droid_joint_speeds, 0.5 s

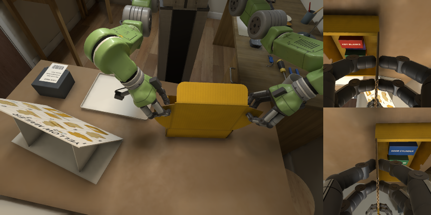R joints 9 23 53 38 156 147 -52, 619 -145 185, 5 53 -85, -100 4 -3, 0, tips 19 -6 146, 18 7 146, -18 7 146, -18 -7 146. L joints 8 28 51 30 159 142 -54, 630 143 171, 0 -53 -85, 100 -3 2, 0, tips 19 8 130, 18 -8 131, -18 -8 130, -18 7 131. Torso joints 703. Base. Camera 920 -183 642, -56 6 -82, 3 100 6

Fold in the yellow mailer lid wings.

[-0.02, -0.53, 0.09, 0.77, 0.14, -0.29, 1.03, 1.00, 0.000, 0.000, 0.000, 0.000, -0.005, -0.004, 0.000, -0.003, -0.002, 0.000, 0.001, -0.002, 0.00, -0.58, 0.19, 0.71, 0.15, -0.26, 0.99, 1.00, 0.000, -0.012, -0.008, 0.000, 0.018, -0.016, 0.000, 0.020, -0.013, 0.000, -0.018, -0.014, 0.000, 0.000, 0.000, 0.000]
